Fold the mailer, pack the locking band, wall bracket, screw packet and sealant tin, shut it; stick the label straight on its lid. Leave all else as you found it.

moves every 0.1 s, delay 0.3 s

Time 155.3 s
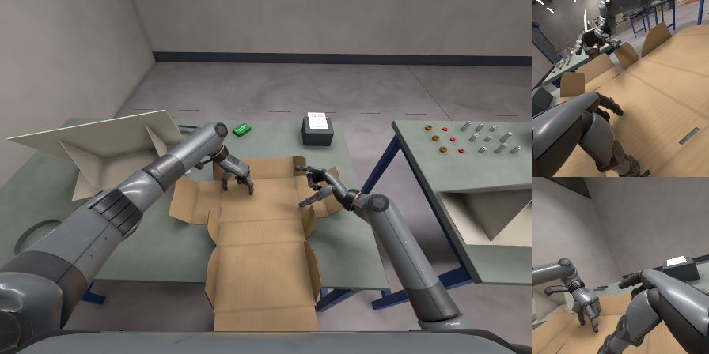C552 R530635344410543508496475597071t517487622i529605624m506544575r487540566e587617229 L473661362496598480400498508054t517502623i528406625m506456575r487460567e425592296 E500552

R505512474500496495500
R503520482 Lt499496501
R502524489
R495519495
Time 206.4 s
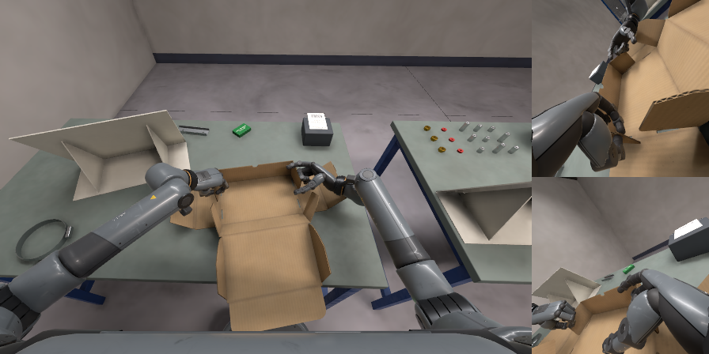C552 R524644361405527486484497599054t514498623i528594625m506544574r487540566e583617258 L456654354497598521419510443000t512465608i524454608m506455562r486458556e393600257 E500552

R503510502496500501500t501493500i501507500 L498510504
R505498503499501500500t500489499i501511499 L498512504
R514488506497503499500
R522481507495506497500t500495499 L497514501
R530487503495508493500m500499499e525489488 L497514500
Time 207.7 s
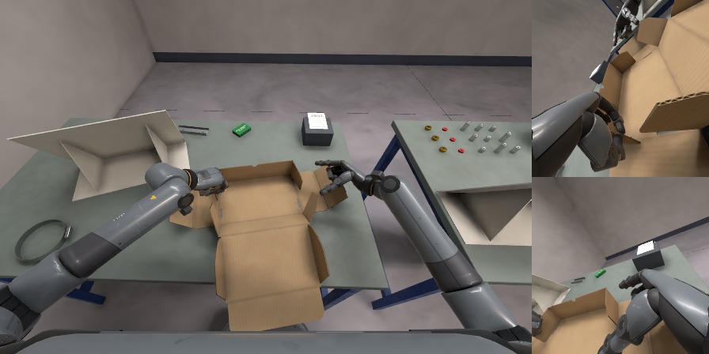C552 R547642356413549506510507599071t517487622i529605624m506544575r487540566e598611239 L456654354498598521419511442000t512465608i524454607m506455562r486458556e392600255 E500552

R468508501498500502500
R469506500
R471504499500501502500
R472502498500501502500
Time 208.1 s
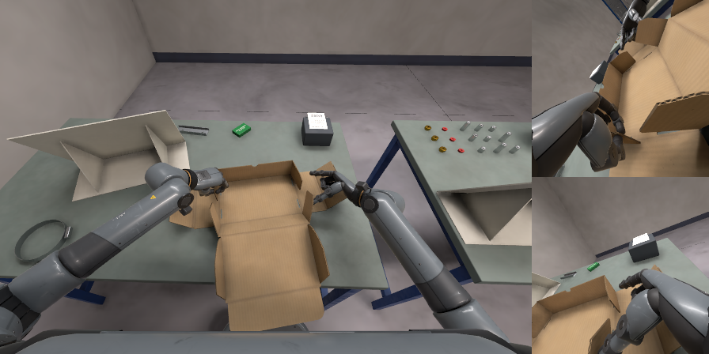C552 R537647353414551508515509598071t517487622i529605624m506544575r487540566e592615237 L456654354498598521419511442000t512465608i524454607m506455562r486458556e392600255 E500552

R476502498500500502500
R500500501502498502500
R524498503504497502500t501500500
R533494502506496501500
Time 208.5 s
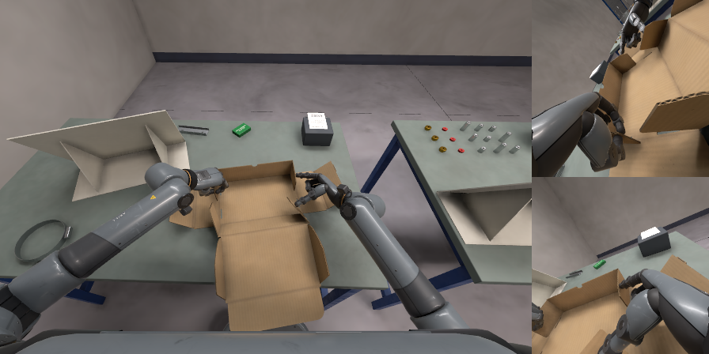C552 R525648351413548509516510598071t517487622i529606624m506544575r487540566e585619236 L456654354498598521419511442000t512465608i524454607m506455562r486458556e392600255 E500552

R527492500507494501500
R515489496509490502500
R506486492510488503500
R500486490510488503500
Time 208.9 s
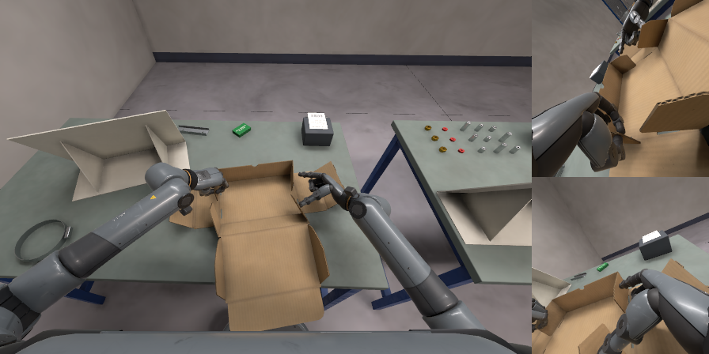C552 R534646351411545508510503599071t517487622i529606624m506544575r487540566e595612236 L456654354497598521419511442000t512465608i524454607m506455562r486458556e392600255 E500552

R495488489510487503500t499500500
R487491489510486504500
R480495489509487504500
R476500491507491503500
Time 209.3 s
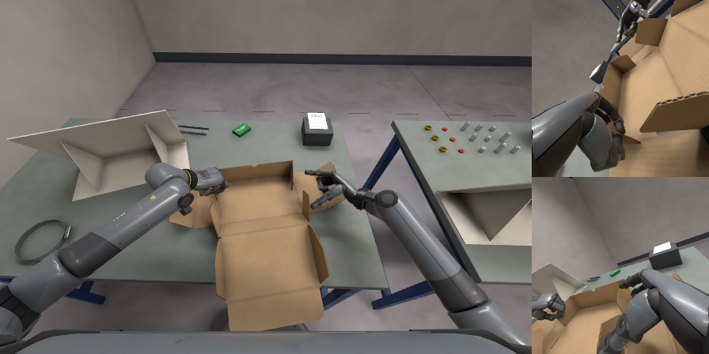C552 R536639346409541499493488599071t517487622i529606624m506544575r487540566e597611236 L456654354498598521419511442000t512465608i524454607m506455562r486458556e392600256 E500552

R478503495504495502500
R486504499
R495503501500499500500
hold
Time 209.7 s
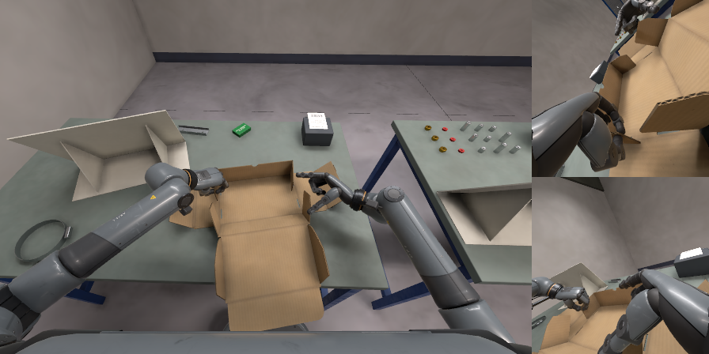C552 R528637340408538489479475594071t517487622i529606624m506544575r487540566e593614237 L456654354498598521419511442000t512465608i524454607m506455562r486458556e392600255 E500552

hold
hold
hold
R499502504
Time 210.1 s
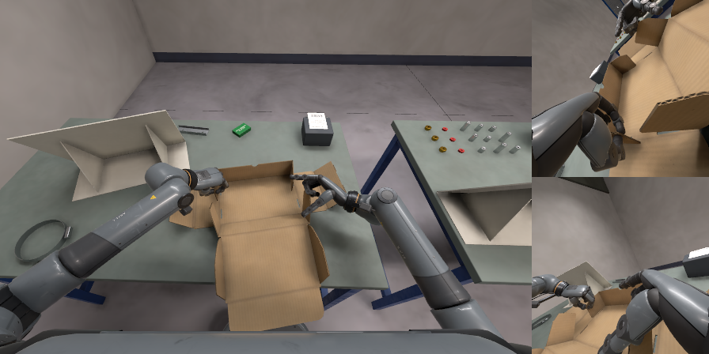C552 R526638340408537488477474594071t517487622i529606624m506544575r487540566e592615237 L456654354498598521419511442000t512465608i524454607m506455562r486458556e392600255 E500552

R499503505
hold
hold
R499502503
R498507506
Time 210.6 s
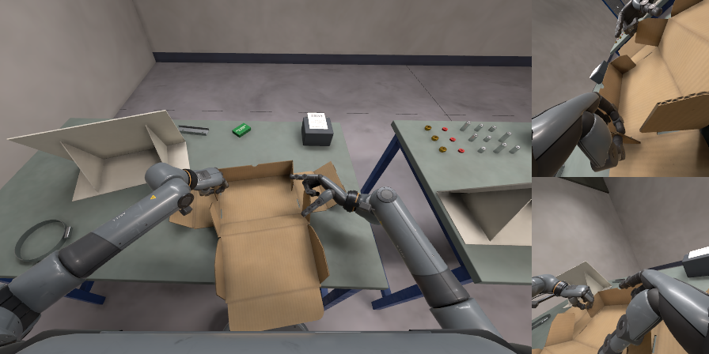C552 R526638340408537488477474594071t517487622i529606624m506544575r487540566e592615238 L456654354498598521419511442000t512465608i524454607m506455562r486458556e392600255 E500552

R497511510500501500500
R497509513499501501500
R498505514499501502500
R498503516499502503500t499501500
R499502518499503504500
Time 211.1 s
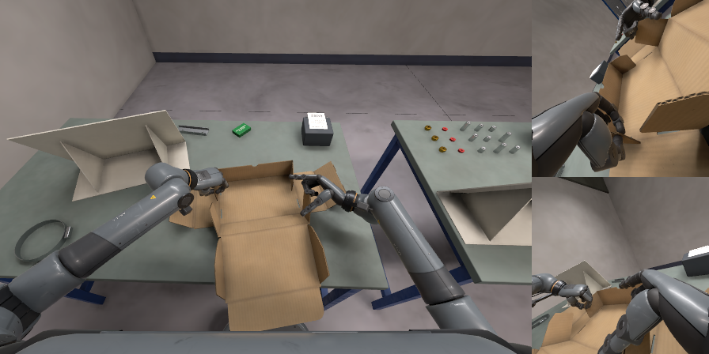C552 R525640343408537489478474594072t517487622i529606624m506544575r487540566e590616241 L456654354498598521419511442000t512465608i524454607m506455562r486458556e392600256 E500552

R499503520500504504500t496502500
R499503521500505504500
R500504520501506504500t495502500
R500505519502507504500
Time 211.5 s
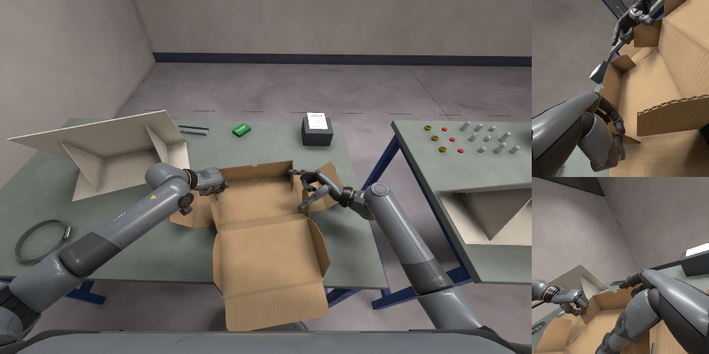C552 R525640349406532491482474595072t520486621i529606624m506544575r487540566e587617245 L456654354498598521419511442000t512465608i524454607m506455562r486458556e392600256 E500552

R500506518502507503500t495501500
R500507517502506502500
R500508515501505502500
R500509513501505501500
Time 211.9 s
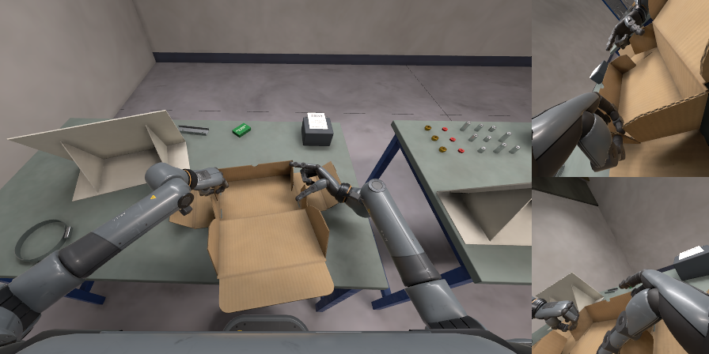C552 R525640357404527500492472596071t518488622i529606624m506544575r487540566e582619248 L456654354498598521419511442000t512465608i524454607m506455562r486458556e392600256 E500552

R500507509501504501500
R500507505t499500499
hold
Rt499498498
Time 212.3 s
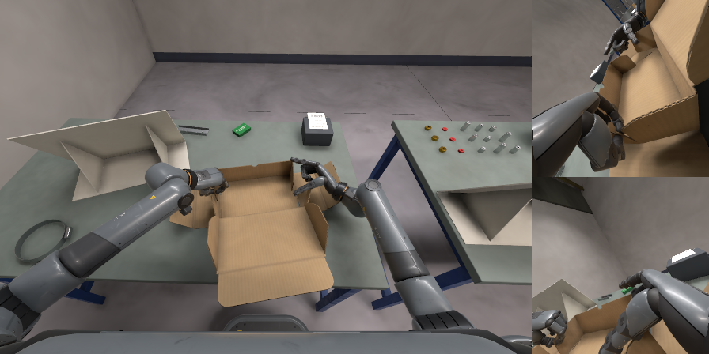C552 R525642362403525508500470596070t516488622i529606624m506544575r487540566e579620250 L456654354498598521419511442000t512465608i524454607m506455562r486458556e392600256 E500552

Rt499496498
Rt499495498
R499503502499500501500t499495498
R499504498495499504500
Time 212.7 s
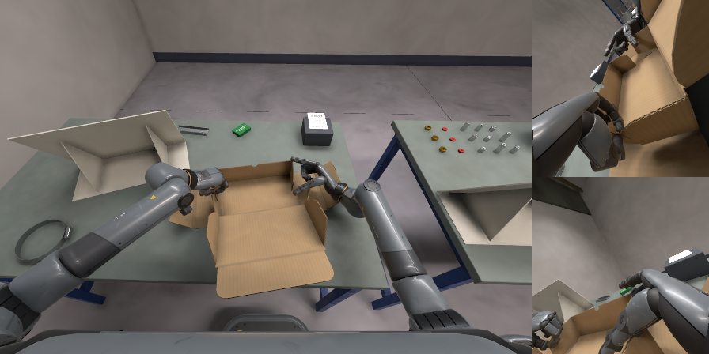C552 R525643362404525508501470595071t516488621i529606624m506544575r487540566e578620250 L456654354498598521419511442000t512465608i524454607m506455562r486458556e392600256 E500552

R498506493490499507500
R497507491488498508500
R496509491488498507500
R493510493490500507500e503500495
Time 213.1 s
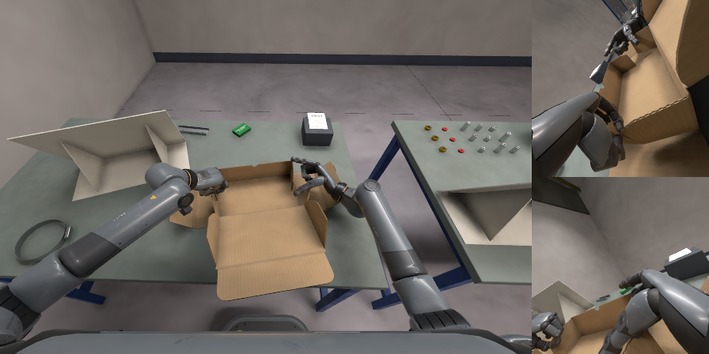C552 R525642362403522506501476597074t517484619i529606624m506544575r487540566e580619250 L456654354498598521419511442000t512465608i524454607m506455562r486458556e392600256 E500552

R491510496492501506500t495498499e500501495
R489511497493501504500t494498499
R489507500495502503500t495499499
R489503502497501502500t499502502
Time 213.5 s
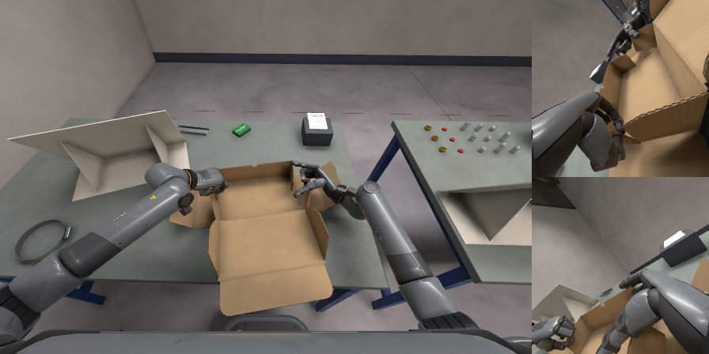C552 R524643359401514501500492600074t520484620i529606624m506544575r487540566e583618249 L456654354497598521419511442000t512465608i524454607m506455562r486458556e392600256 E500552

R490504502498501501500t502504503
R493505502t503504503
R496506503
R498507503
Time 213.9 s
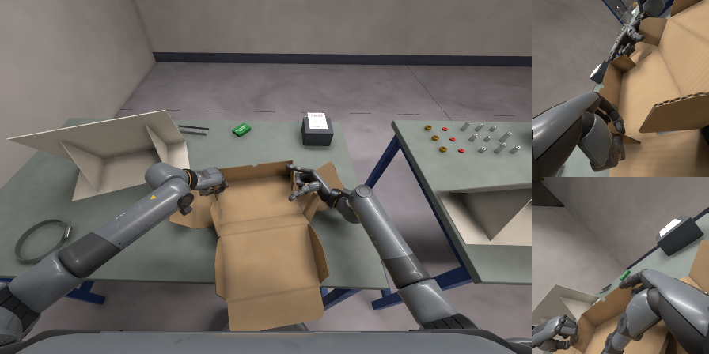C552 R519645358401511502502499600074t514484620i529606624m506544575r487540566e582619248 L456654354498598521419511442000t512465608i524454607m506455562r486458556e392600255 E500552

R499506503
R499504502
hold
hold
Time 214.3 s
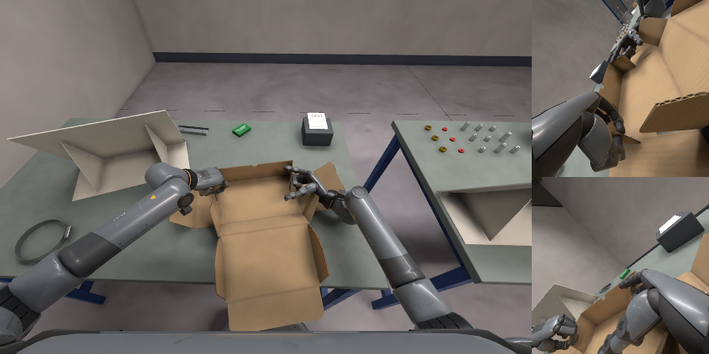C552 R518647358401511502502500600071t517487622i529606624m506544575r487540566e580619248 L456654354498598521419511442000t512465608i524454607m506455562r486458556e392600255 E500552

hold
R511490508501499494500
R523479514502499487500
R535478514503499485500
R542484509503499486500
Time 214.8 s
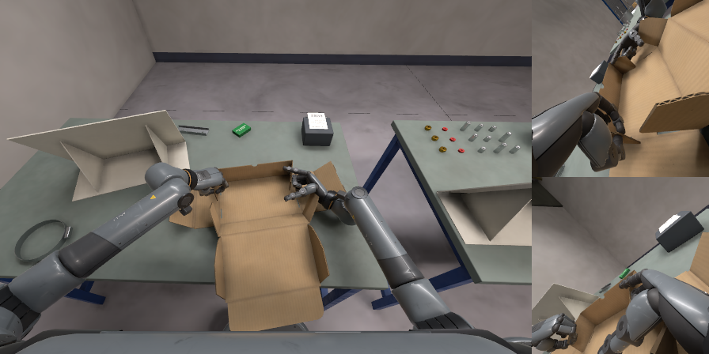C552 R518647358401512502502499600071t517487622i529605624m506544575r487540566e582618249 L456654354498598521419511442000t512465608i524454607m506455562r486458556e392600255 E500552

R546488504503499487500
R544493499503499488500
R530506488503503489500
R513518480503507491500
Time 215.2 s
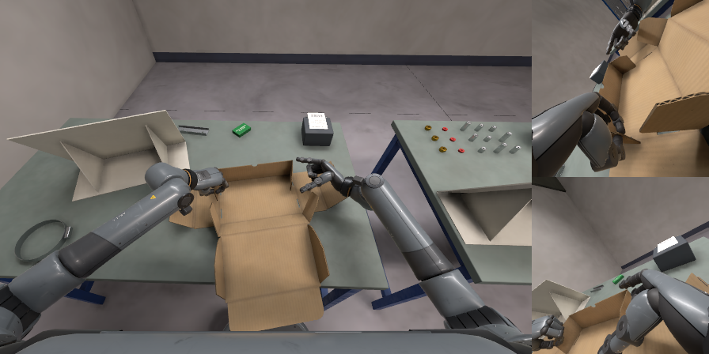C552 R535639362406533502500494600071t517487622i529605624m506544575r487540566e596611249 L456654354498598521419511442000t512465608i524454607m506455562r486458556e392600255 E500552

R493517484502505495500e504500478
R477510493502501498500
R472507500502499500500
R471507501501499501500
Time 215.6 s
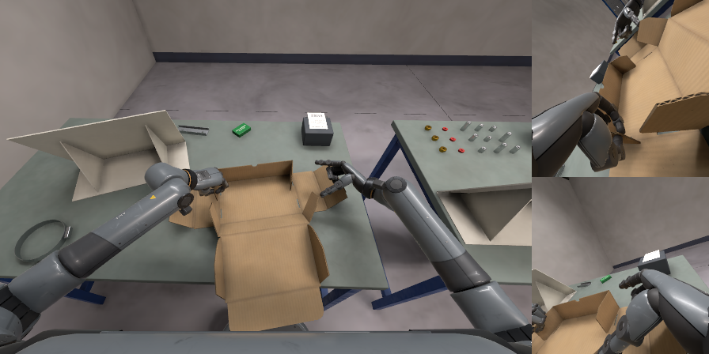C552 R546642356412546509504489599071t517487622i529605624m506544575r487540566e601609240 L456654354497598521419511442000t512465608i524454607m506455562r486458556e392600256 E500552

R471506500501499501500
R472504500
R474502499
R475502498501500500500
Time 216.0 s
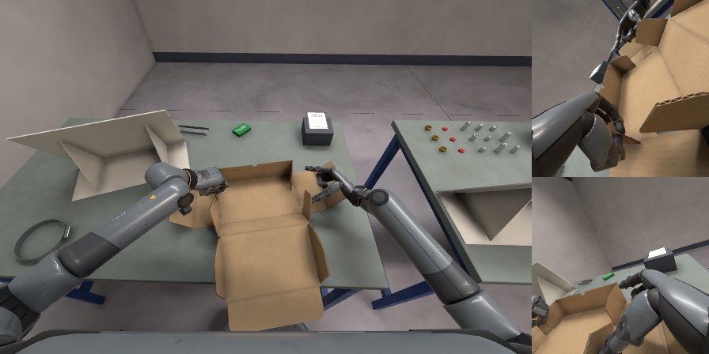C552 R534644354412546509503486599071t517487622i529605624m506544575r487540566e597611241 L456653354498598521419511442000t512465608i524454607m506455562r486458556e392600255 E500552

R475502498
R479502498
R502500501499500501500
R526500503499500503500
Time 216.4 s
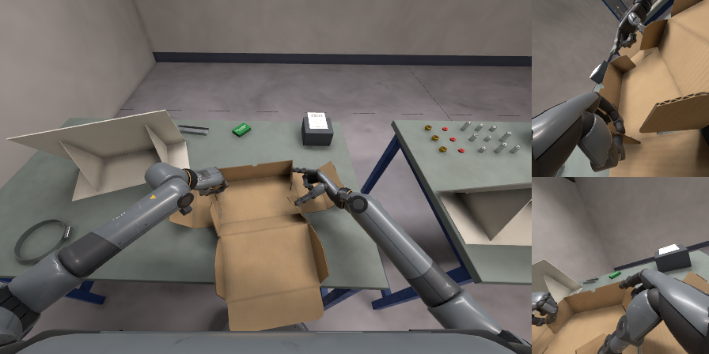C552 R523645352411545509503485599071t517487622i529605624m506544575r487540566e593614241 L456653354498598521419511442000t512465608i524454607m506455562r486458556e392600255 E500552

R536499504498501504500
R536497502497501506500
R525494494496498509500
R514493486495496513500
